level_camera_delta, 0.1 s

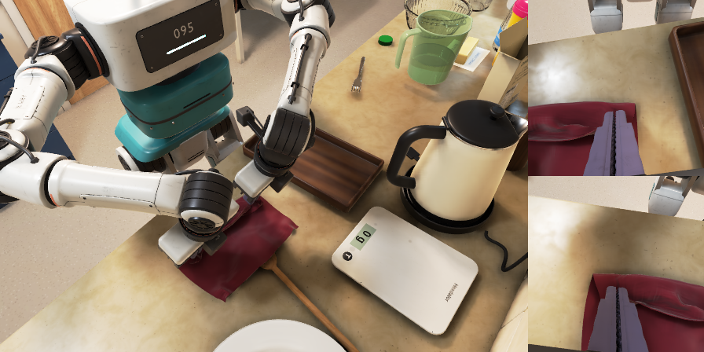R -165 638 358, -28 93 24, 66 0 75, 2. L -57 639 480, -28 93 25, 66 0 75, 2. Base. Camera 672, -4 77 64, 100 5 0

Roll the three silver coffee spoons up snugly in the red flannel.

R498504496500500500528 L504503502500500500528 B500500500
